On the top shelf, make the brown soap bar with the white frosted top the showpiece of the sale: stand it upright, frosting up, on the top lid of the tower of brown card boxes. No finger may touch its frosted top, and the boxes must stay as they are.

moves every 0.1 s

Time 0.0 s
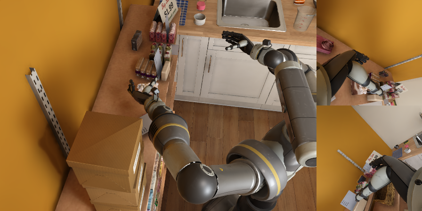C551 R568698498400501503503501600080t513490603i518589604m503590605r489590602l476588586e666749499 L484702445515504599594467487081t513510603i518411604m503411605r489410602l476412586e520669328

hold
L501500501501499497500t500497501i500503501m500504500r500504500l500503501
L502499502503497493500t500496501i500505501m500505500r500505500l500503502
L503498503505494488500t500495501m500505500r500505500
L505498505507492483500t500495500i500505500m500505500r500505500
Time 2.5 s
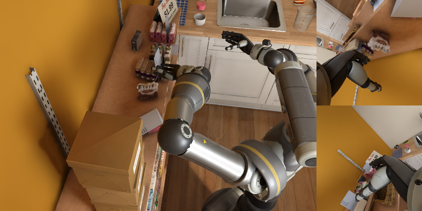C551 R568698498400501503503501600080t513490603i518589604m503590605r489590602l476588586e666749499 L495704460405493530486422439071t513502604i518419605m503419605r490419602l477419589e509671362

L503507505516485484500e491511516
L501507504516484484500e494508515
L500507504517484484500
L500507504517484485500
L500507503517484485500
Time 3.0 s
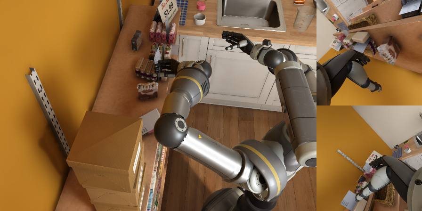C551 R568698498400501503503501600080t513490603i518589604m503590605r489590602l476588586e666749499 L495708461401515505488446417071t513502604i518419605m503419605r490419602l477419589e506674370

L499507502517484485500
L499508502517483486500
L499508502517483487500
L499507502518483487500e496508508
L498507501518483487500e495509506
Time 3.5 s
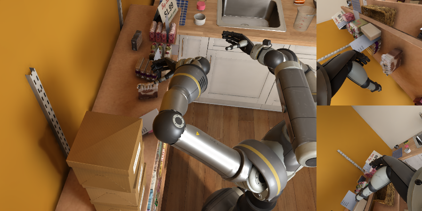C551 R568699498400501503503501600080t513490603i518589604m503590605r489590602l476588586e666749499 L495713462413546483509480402071t513502604i518419605m503419605r490419602l477419589e505677375

L497507501517484488500e496507505
L498506501515486490500e497505504
L499505500512488493500
L499503500509491495500
L500502500505495497500
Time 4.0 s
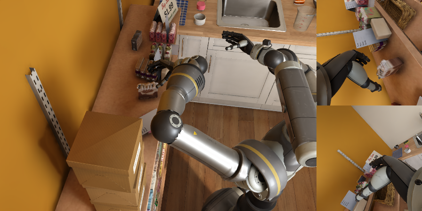C551 R568698498400501503503501600080t513490603i518589604m503590605r489590602l476588586e666749499 L495717462425563477529500404071t513502604i518419605m503419605r490419602l477419589e504679377

hold
hold
L500502500t500499500
L498513499t500497500i500503500m500503500r500503500l500502501
L496525498500501500500t500493501m500502500
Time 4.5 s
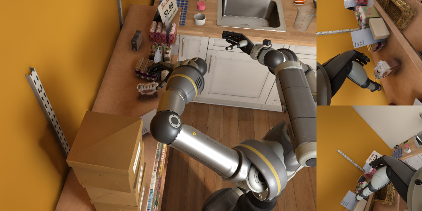C551 R568698498400501503503501600080t513490603i518589604m503590605r489590602l476588586e666749499 L494721461426563477530500404067t513500605i518421605m503420605r490420602l477420590e503680377

L495531498t500499500i500501500m500501500r500501500l500501500
L496532498t500499500i500501500m500501500r500501500l500501500e491515502
L497529499t500490500i500505501m500503500
L497524499t500500499i500501500m500501500
L498516500t500502500
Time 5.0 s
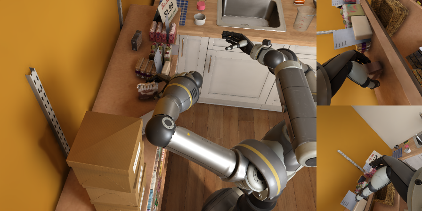C551 R568698498400501503503501600080t513490603i518589604m503590605r489590602l476588586e666749499 L492735461426563477529500404057t513493605i518424606m503423605r490421602l477424591e500687378

L499509500
Lt500503500
hold
hold
Lt502488500i500511500m500509500
Lt503478501i501510501m499507502
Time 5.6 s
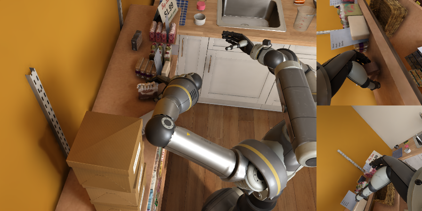C551 R568698498400501503503501600080t513490603i518589604m503590605r489590602l476588586e666749499 L492737461426563477529500404053t513493605i518428606m503426605r490422602l477424591e499688379

Lt501482501i502511500m499511499
Lt501484500i501511499m500511498
Lt501485499i500511499m500511498
Li500511498m500510497
Lt502487498i500511498m500510497
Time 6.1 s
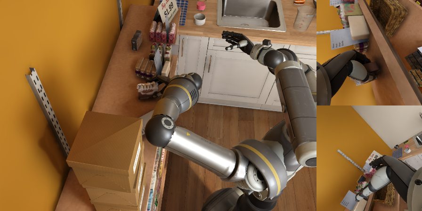C551 R568698498400501503503501600080t513490603i518589604m503590605r489590602l476588586e666749499 L492737461426563477529500404023t515475606i519441605m503439604r490422602l477423591e499688379

Lt502481495m501510496
Lt501479494i499511497m501509497
Lt500479494
Lt499478494
Lt498478494
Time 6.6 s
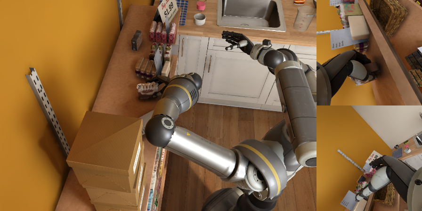C551 R568698498400501503503501600080t513490603i518589604m503590605r489590602l476588586e666749499 L492737461426563477529500404021t514475607i520442605m503440604r490422602l477423591e499688379

hold
L500494499
L500486499500499500500
L499475498500497500500
L499467496500495500500
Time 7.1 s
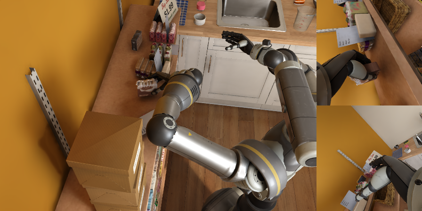C551 R568698498400501503503501600080t513490603i518589604m503590605r489590602l476588586e666749499 L492729460426563475532500405021t513474607i520441605m503439604r490422602l477422591e500685378

L499461493500495500500e506488493
L499458491500495501500
L497458489500494501500
L498459488500494500500
L498464488500495500500
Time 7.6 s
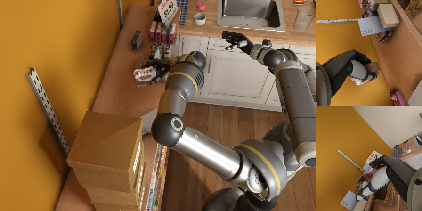C551 R568698498400501503503501600080t513490603i518589604m503590605r489590602l476588586e666749499 L491710455429563468541500409021t513474607i520441605m503439604r490422602l477422591e504677373

L498471489500495500500
L499483493
L500494498
hold
hold
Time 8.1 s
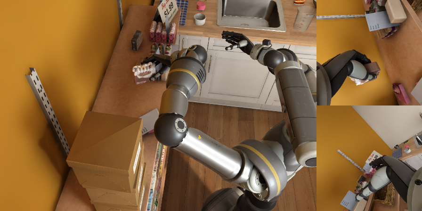C551 R568699498400501503503501600080t513490603i518589604m503590605r489590602l476588586e666749499 L490702452431563465545500410021t513474607i520441605m503439604r490422602l477422591e506674371

L498486493500498501500e500499496
L497472486500496501500e503495492
L496462479500494500500e507491488
L496457475500493500500e509489486
L495456473500493501500e509488485
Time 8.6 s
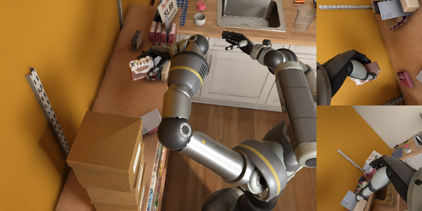C551 R568698498400501503503501600080t513490603i518589604m503590605r489590602l476588586e666749499 L489684442434563459553500415021t513474607i520441605m503439604r490422602l477422591e509671366

L494457471500493501500e508489485
L494459468500493500500
L493461466500493500500
L493463465499493501500
L493465464499493501500
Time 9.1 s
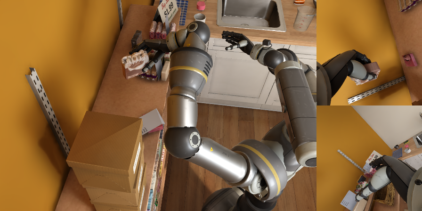C551 R568698497400501502502500600080t513490603i518589604m503590605r489590602l476588586e666749499 L485663423439562451563500422021t513474607i520441605m503439604r490422602l477422591e513666357

L493466462500493501500e513490480
L492468460500492501500e514491479
L492470457500492501500e516491478
L491473457500493501500e513494478
L491475456500493501500e510497479
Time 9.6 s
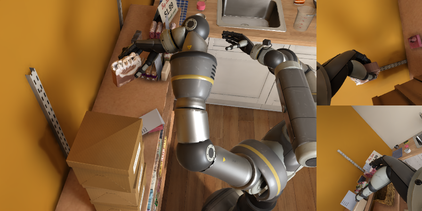C551 R568698498400501503503501600080t513490603i518589604m503590605r489590602l476588586e666749499 L480647401446562443573501432021t513474607i520441605m503439604r490422602l477422591e520662345

L491477455500493500500e512497479
L491480453500493500500e512499478
L491482452499493501500
L491485452499493501500e508503479
L490488451500493501500e510503478
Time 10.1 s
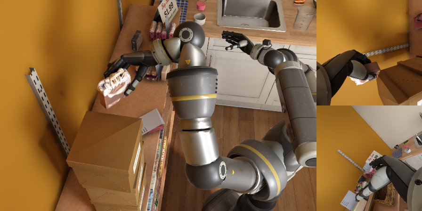C551 R568698498400501502502501600080t513490603i518589604m503590605r489590602l476588586e666749499 L475637375453561436581502442021t513474607i520441605m503439604r490422602l477422591e525662334

L490492450500493501500
L491495451500493501500e506508478
L492499458500494500500e507506480
L493503468500495500500e505507483
L496506480e502507487
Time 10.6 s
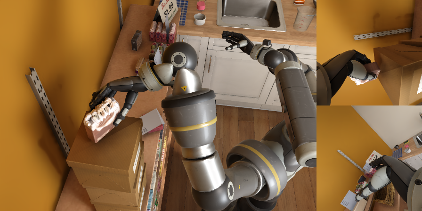C551 R568698497400501502502500600080t513490603i518589604m503590605r489590602l476588586e666749499 L471637352460561432587502451021t513474607i520441605m503439604r490422602l477422591e528666323

L498507489499498501500e502506490
L499508495e502504492
L500508498e503502494
L500506500e503501496
L500504500e504499497
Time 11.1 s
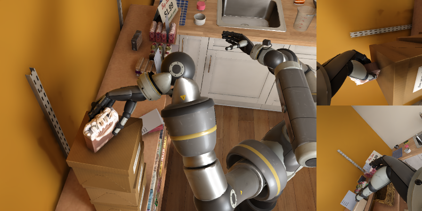C551 R568698497400501503503501600080t513490603i518589604m503590605r489590602l476588586e666749499 L470641350461561431588503452021t513474607i520441605m503439604r490422602l477422591e530668318

L501503501e505498497
L501502501e504498498
L500502500e502499499
hold
hold
Lt504508500i500494500m500494500
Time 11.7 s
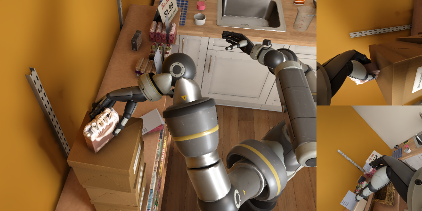C551 R568698498400501503503501600080t513490603i518589604m503590605r489590602l476588586e666749499 L471641350461560431588503452021t512474607i519441605m503439604r490422602l477422591e531667317

Lt510514500i500489501m500490502
Lt509522500i500489501m500489502
Lt508523498i499489500m500489501
Lt499517497i499489499m500491499
Lt496509497i499490499m500491499
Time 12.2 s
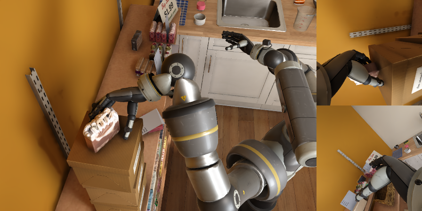C551 R568698498400501503503501600080t513490603i518589604m503590605r489590602l476588586e666749499 L471642350461560431588503452061t522499605i519426606m503424605r490422602l477422591e531668317

Lt495503499i499494500m500495500
Lt497500500i499497500
Lt498499500
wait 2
Lt500499500
L501500501
L507499509
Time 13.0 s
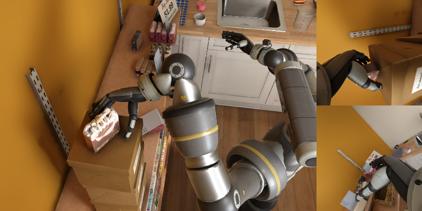C551 R568698498400501503503501600080t513490603i518589604m503590605r489590602l476588586e666749499 L471642350461561431588503452069t516501604i518419605m503419605r490422602l477422591e531668317

L514497519
L522494529
L526493534
L527491536
L526491535
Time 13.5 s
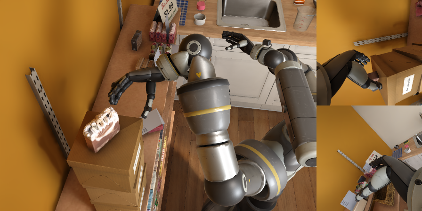C551 R568698498400501503503501600080t513490603i518589604m503590605r489590602l476588586e666749499 L482639365460560431588503452069t516500604i518419605m503419605r490422602l477422591e536660325

L522491530
L517492523
L509496512
L502499503
hold
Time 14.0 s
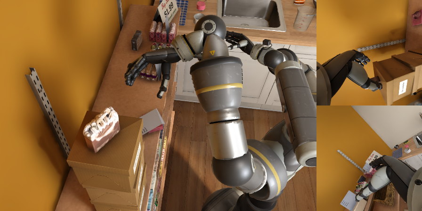C551 R568698498400501503503501600080t513490603i518589604m503590605r489590602l476588586e666749499 L490636375461560431588503452069t516500604i518419605m503419605r490422602l477422591e539654332

hold
hold
hold
hold
hold
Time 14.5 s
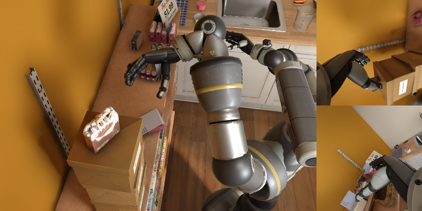C551 R568698498400501503503501600080t513490603i518589604m503590605r489590602l476588586e666749499 L489636375461560431588503452069t516500604i518419605m503419605r490422602l477422591e539654332

hold
hold
hold
hold
hold
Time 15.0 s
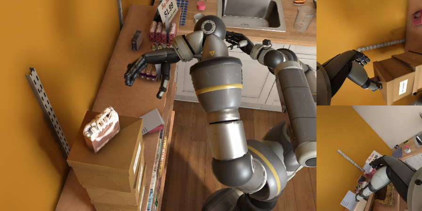C551 R568698498400501503503501600080t513490603i518589604m503590605r489590602l476588586e666749499 L489636375461560431588503452069t516500604i518419605m503419605r490422602l477422591e539654332

hold
hold
hold
hold
hold
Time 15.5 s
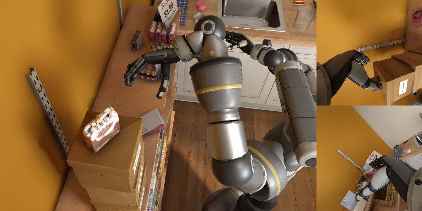C551 R568698498400501503503501600080t513490603i518589604m503590605r489590602l476588586e666749499 L489636375461560431588503452069t516500604i518419605m503419605r490422602l477422591e539654332

done
